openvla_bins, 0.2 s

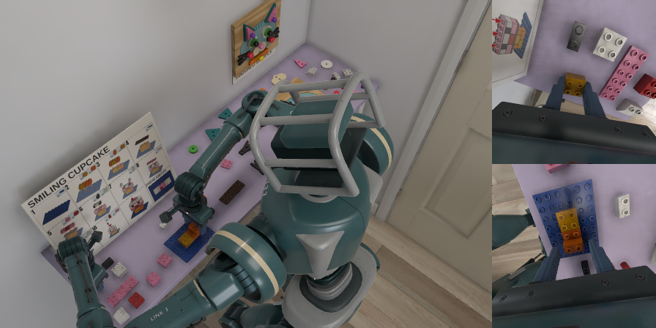R -151 181 1445, -1 59 81, -77 -52 37, 50. L -426 336 1364, -1 60 80, 86 41 -30, 30. Base. Camera 1322, 0 -59 -81

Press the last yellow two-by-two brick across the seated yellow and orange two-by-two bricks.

142 107 131 128 128 128 117 128 127 126 128 128 128 0 128 128 128
